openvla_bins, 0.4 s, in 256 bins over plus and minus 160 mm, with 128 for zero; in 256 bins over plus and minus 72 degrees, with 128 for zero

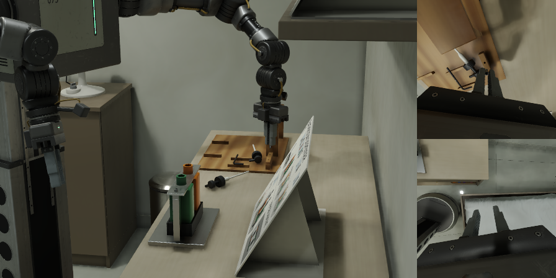R -313 85 1421, 19 98 7, 3 6 -100, 30. L 199 7 2208, 1 96 29, 69 20 -70, 8. Camera 733, -1 -96 -29

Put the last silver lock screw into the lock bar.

128 128 128 128 128 128 70 122 114 59 125 112 113 1
